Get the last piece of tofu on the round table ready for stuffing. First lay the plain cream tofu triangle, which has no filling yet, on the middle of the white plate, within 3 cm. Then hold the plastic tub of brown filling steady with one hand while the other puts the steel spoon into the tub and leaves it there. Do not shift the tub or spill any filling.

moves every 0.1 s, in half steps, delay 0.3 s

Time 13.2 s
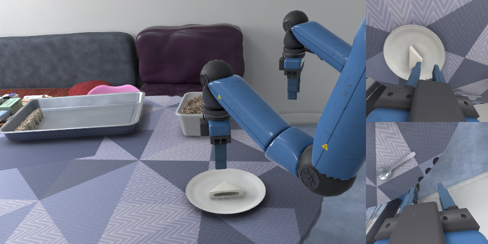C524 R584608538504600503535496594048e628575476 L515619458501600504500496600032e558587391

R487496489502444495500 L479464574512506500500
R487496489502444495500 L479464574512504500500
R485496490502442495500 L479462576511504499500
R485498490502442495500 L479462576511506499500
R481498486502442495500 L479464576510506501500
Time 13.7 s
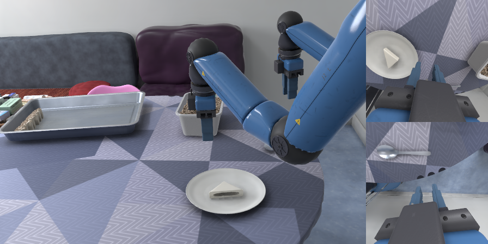C524 R580607535506600507485494599028e626575473 L510610477502599512506488599032e549580407

R477496483502442495500 L480464575510504501500
R471494482502444495500 L480462575511504499500
R467494477503444496500 L478462575511506499500
R464494477503442496500 L478464575512506500500
R463494475502442495500 L478464575512504500500
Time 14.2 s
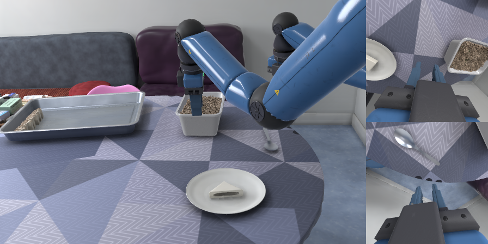C524 R574606531506599513430495571028e624576470 L504599501504597522510478597032e541568421

R463492475502444495500 L480464571511504499500
R466494476500448496500 L482466565509504500500
R473496481501460497500 L486476549507504501500
R481498487501474497500 L491484533505502502500
R491498491500486500500 L497492515
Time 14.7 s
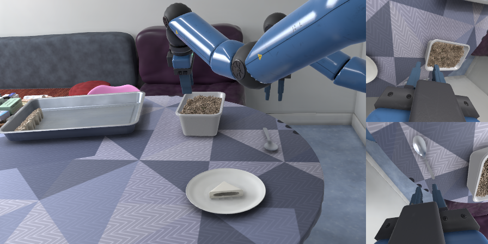C524 R564604524503599517403498524028e620575467 L498589522506595531515469594032e534551434

R498498497500496500500
hold
hold
hold
R500508500e500510500 L499508498e499510498
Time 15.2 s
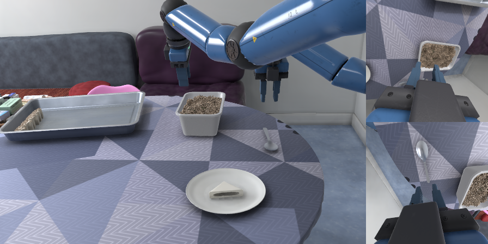C524 R561604522501598517400500506028e619575466 L496586528506594533516466593032e532542439

R500524500e500524500 L500524500e497524499
R500538500e502538499 L500538500e499536498
R500548500e503542498 L500546500e499542498
R500550500e503542498 L500550500e499542498
R500542500e502540499 L500542500e499540498
R502536499e500540500 L500536500e500538500
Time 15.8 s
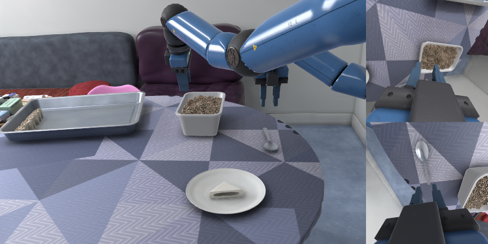C524 R561609522501598517400500507028e619580466 L496591528506594534516466593032e532547439

R502536499e500540500 L500536500e500540500
R500538500e500540500 L500538500e500540500
R500532500e498538501 L500534500e500540500
R500520500e497532502 L500522500e498534501
hold
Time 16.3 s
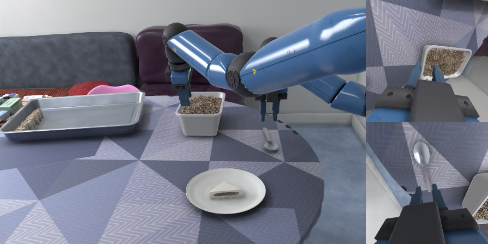C524 R561622522501598517400500507028e619591465 L496604528506594534516466593032e532558439

hold
hold
hold
hold
R500514500500500500496 L502512503500500500496
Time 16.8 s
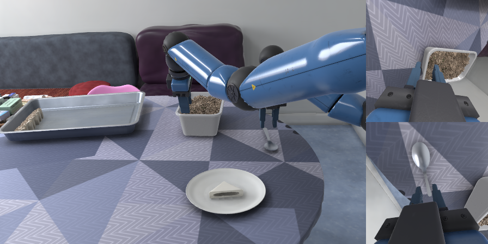C524 R561626522501598517400500507028e618598466 L496609528506594534516466593032e532564439

R500528500 L502524508
R500534500 L502530512
R501534502 L502532512
R501532502 L501532511
R500526500 L501524511
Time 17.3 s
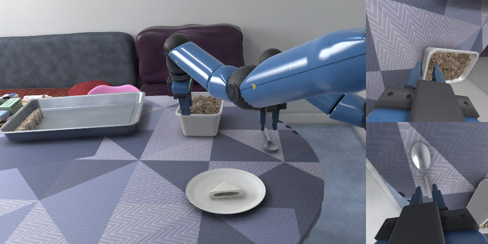C524 R561630522501598517400500507028e619598465 L496612528506594534516466593032e532564440

R501516497 L501512506
L500504500
hold
R500500500500500500476 L499500498500500500472
hold
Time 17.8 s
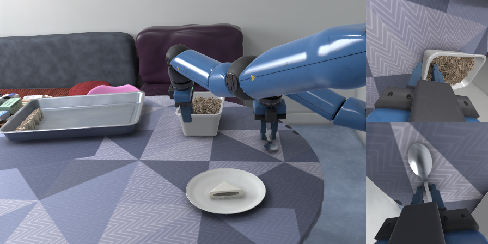C524 R561637522501598517400500507023e621600464 L497619531506594533516466593028e532560442

hold
hold
hold
L502500499
R500496500
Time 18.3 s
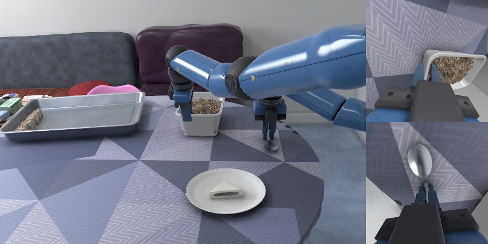C524 R561637522501598517400500507009e621600464 L497619531506594534516466593012e532560442

R500478500
R497456502
R485440513500502504500
R467432528502504508500
R447438544503506514500
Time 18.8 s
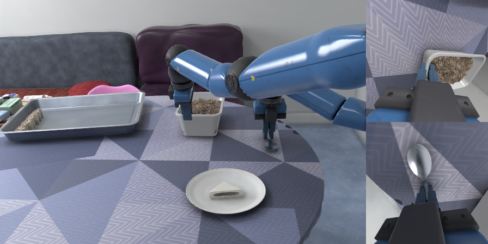C524 R561636522501598517400500507008e620599464 L497619531506594534516466593010e532560442

R433450556504510519500
R427456562505510520500
R425458563506510519500
R425462563507510521500
R423466564507510521500
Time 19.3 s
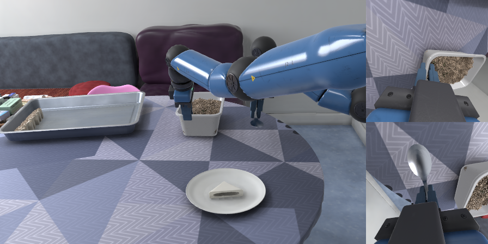C524 R549619532492598519401490512008e612590473 L497619531506594534517466593010e532560442

R423474564506510522500
R427480562505510520500
R442488548504508516500
R459494532504506511500
R479498516
